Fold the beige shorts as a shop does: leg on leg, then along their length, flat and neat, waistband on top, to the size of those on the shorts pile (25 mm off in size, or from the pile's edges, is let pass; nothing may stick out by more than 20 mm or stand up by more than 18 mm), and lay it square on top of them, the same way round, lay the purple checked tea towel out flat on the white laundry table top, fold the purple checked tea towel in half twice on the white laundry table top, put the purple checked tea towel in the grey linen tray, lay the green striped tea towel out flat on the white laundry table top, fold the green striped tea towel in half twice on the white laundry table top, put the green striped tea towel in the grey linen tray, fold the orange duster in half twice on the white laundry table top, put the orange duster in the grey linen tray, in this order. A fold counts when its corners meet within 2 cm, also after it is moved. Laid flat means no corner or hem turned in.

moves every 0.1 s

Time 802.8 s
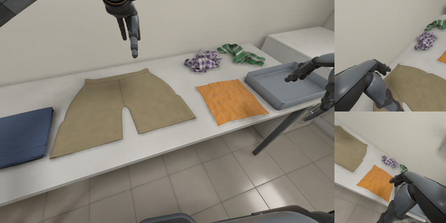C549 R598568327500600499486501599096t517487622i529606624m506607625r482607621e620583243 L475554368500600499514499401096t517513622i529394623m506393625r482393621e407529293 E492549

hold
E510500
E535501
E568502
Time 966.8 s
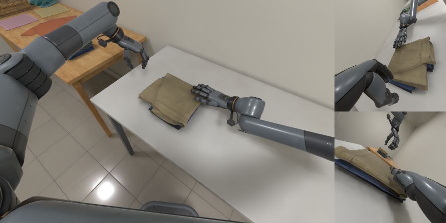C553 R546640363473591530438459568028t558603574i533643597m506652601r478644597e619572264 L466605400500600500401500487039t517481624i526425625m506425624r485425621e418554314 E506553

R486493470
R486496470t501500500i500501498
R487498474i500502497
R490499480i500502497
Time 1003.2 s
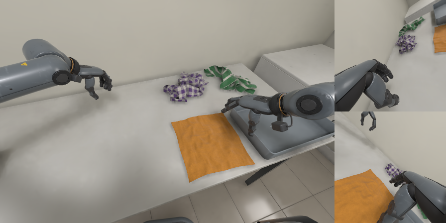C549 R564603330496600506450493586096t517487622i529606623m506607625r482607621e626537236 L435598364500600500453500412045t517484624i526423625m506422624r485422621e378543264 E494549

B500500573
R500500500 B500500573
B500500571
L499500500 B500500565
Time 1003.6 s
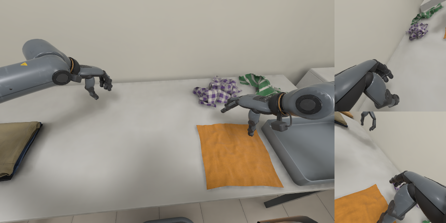C549 R564603331496600506450493586096t517487622i529606623m506607625r482607621e626537237 L435598364501600500453500412045t517484624i526423625m506422624r485422621e378543264 E494549

B500500556
B500500545
L502500500 B500500532
B500500518
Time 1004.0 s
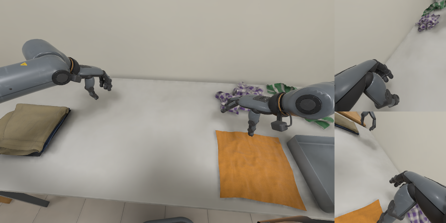C549 R564603331496600506450493586096t517487622i529606623m506607625r482607621e626537237 L435598364501600500453501412045t517484624i526423625m506422624r485422621e378543265 E494549

R502500499 L502500500
L502499500
hold
hold
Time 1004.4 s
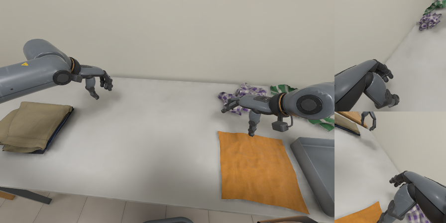C549 R564603330496600506450493586096t517487622i529606623m506607625r482607621e626537236 L436598364501600500453500412045t517484624i526423625m506422624r485422621e378543265 E494549

hold
hold
E495500
E475500
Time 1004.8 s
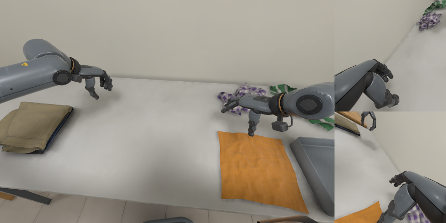C549 R564603331496600506450493586096t517487622i529606623m506607625r482607621e626537237 L435598363501600500453500412045t517484624i526423625m506422624r485422621e378543264 E494549

E450500
E434500
E440500
hold
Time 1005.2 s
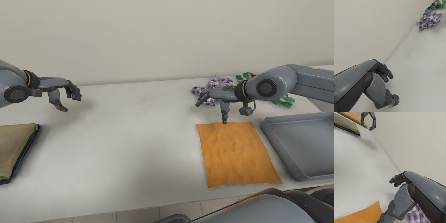C549 R539603343494600504431493572096t517487622i529606623m506607625r482607621e621537266 L407598345501600500475500403045t517484624i526423625m506422624r485422621e373543235 E481549

hold
hold
hold
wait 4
R501500500
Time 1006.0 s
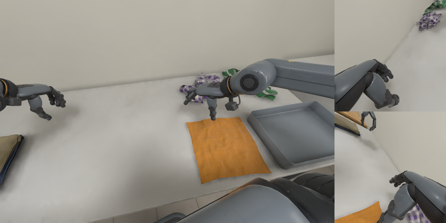C549 R532603345494600504427493568096t517487622i529606623m506607625r482607621e619537273 L400598339501600500481500402045t517484624i526423625m506422624r485422621e373543228 E477549

R502501501501498498500
R504502502502496497500
R505503504503495496500e501504501
R507503505503494495500e501506501
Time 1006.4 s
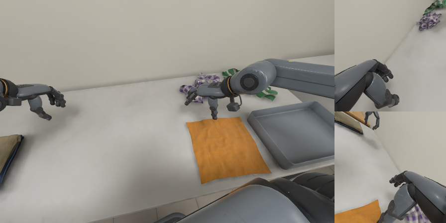C549 R534604346498600507423494564096t517487622i529606623m506607625r482607621e619538273 L400598339501600500481500402045t517484624i526423625m506422624r485422621e374543228 E477549

R509504506504493493500e501505501
R510505506505491492500e501506501
R511505507505489491500e501509503
R512506508505487490500e501511504
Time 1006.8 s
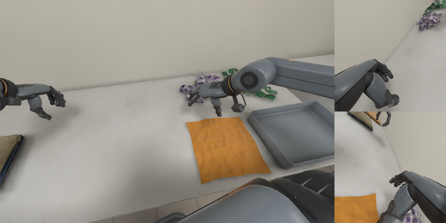C549 R539606349508599514415500553096t517487622i529606623m506607625r482607621e619541274 L400597339501600500481500402045t517484624i526423625m506422624r485422621e374543228 E477549

R512507509506486489500e500509505
R513507510506484489500e499508505
R512507511506482488500e499511507
R512507512506481487500e499512508
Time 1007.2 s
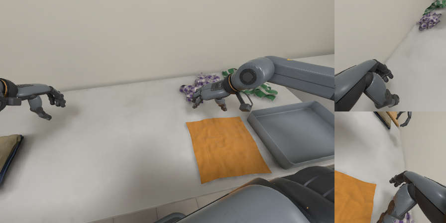C549 R544609354520594526406512531096t517487622i529606623m506607625r482607621e619545277 L400597339501600500481500402045t517484624i526423625m506422624r485422621e373543228 E477549

R511507512506480487500e498510509
R511508512505477486500e498512510
R509507513505475485500e496513514
R507507514505474485500e496511514
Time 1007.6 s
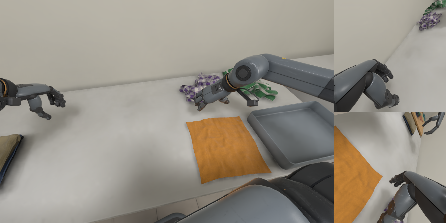C549 R549613360528587542405531499096t517487622i529606623m506607625r482607621e618551282 L400598339500600500481500402045t517484624i526423625m506422624r485422621e373543228 E477549

R506506515505472486500e495510515
R504506515504470486500e494509516
R501505515504469485500e492507518 Le500500500
R500504515503468485500
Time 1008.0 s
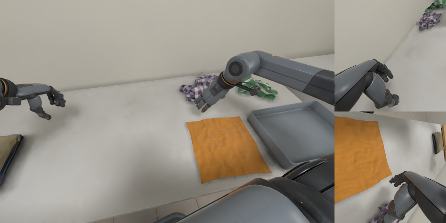C549 R551615367523577559423552462096t517487622i529606623m506607625r482607621e615554289 L400597339500600500481500402045t517484624i526423625m506422624r485422621e373543228 E477549

R498502515502466486500
R496501515502465486500e488504521
R494500515501465486500e488502520
R494500514500465486500e487500520
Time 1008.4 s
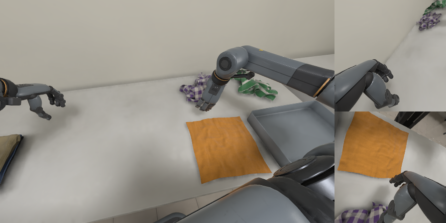C549 R548616374505573568466565433096t517487622i529606623m506607625r482607621e610557298 L400598339500600500481500402045t517484624i526423625m506422624r485422621e373543228 E477549

R493500513499465486500e486497521
R493500513498465486500e486496520
R493497513497466487500e485493520
R494496511496467487500e485491519
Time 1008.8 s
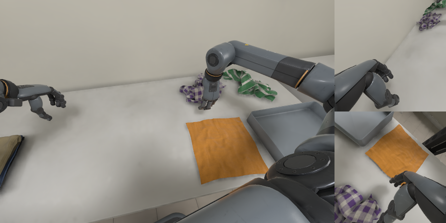C549 R545616380484576563519565426096t517487622i529606623m506607625r482607621e603555307 L400598339500600500481500402045t517484624i526423625m506422624r485422621e373543228 E477549

R495495509495468487500e484493518
R496493509494469487500e484490518
R497494509494470487500e484489517
R499493508493472487500e484488515 Le500500499
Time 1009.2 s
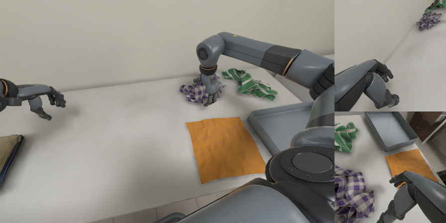C549 R542614383474585545563550441096t517487622i529606623m506607625r482607621e597551314 L400598339500600500481500402045t517484624i526423625m506422624r485422621e373543228 E477549

R500491507492475487500e484486513
R502489506492477487500e485485511
R504487506492478488500e486486510
R505486506492481489500e487486508
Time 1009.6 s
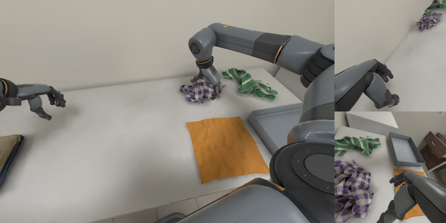C549 R544609385479595524589529465096t517487622i529606623m506607625r482607621e590544319 L400598339500600500481500402045t517484624i526423625m506422624r485422621e374543228 E477549

R506486505493484489500e488487507
R506485504493486490500e490488505
R506485504493487491500e491488504
R506486503494489492500e492488503
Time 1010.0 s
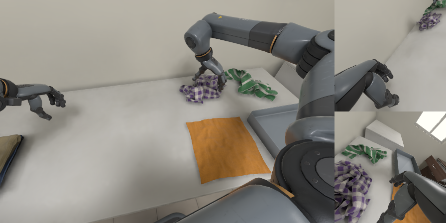C549 R547603387490599510598512484096t517487622i529606623m506607625r482607621e585538322 L400598339500600500481500402045t517484624i526423625m506422624r485422621e374543228 E477549

R505487502495492493500e493489502
R505489502496494494500e493490502
R504491502496495495500
R503493501497496497500
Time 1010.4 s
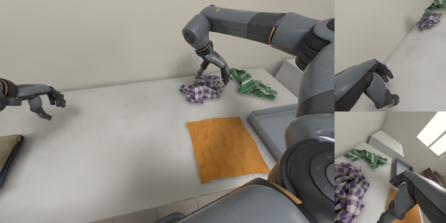C549 R549598388498600502600502495096t517487622i529606623m506607625r482607621e582534323 L400598339501600500481500402045t517484624i526423625m506422624r485422621e374543228 E477549

R502495500498497498500
R502497500
hold
hold
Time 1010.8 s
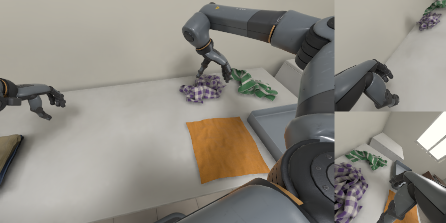C549 R550596388500600500600500497096t517487622i529606623m506607625r482607621e582534323 L400597339501600500481500402045t517484624i526423625m506422624r485422621e373543228 E477549

hold
R500503501t500501501i500499501m500498500r500498500
R500507501t500502501i500496501m500497500r500497500
R500510502i500495502m500499500r500495500
R501512502t500511503i499490502m500496500r501493500
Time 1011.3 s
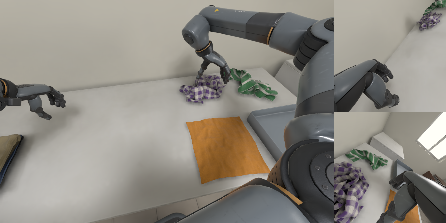C549 R550598388500600500600500497096t517489622i529602625m506605625r482605621e582535323 L400597339501600500481500402045t517484624i526423625m506422624r485422621e373543228 E477549

R501514503t500506501i500499499m500496500r500496500
R500515503t500507501i500498499m500495500r500495500
R500514502i500500499m500495500r500496500
R500514502t500503500i500496500m500495500r500495500
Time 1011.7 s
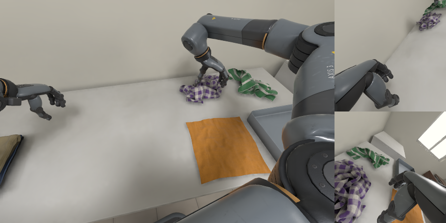C549 R550605390500600500600500497084t517497624i528597625m506600625r483597621e581537324 L400598339501600500481500402045t517484624i526423625m506422624r485422621e373543228 E477549

R500514503t500503500i500495500m500495500r500495500
R500513503m500495500r500495500
R501514503t500503500i500496500m500495500r500495500
R501514503t499505500i500496500m500493500r500495500
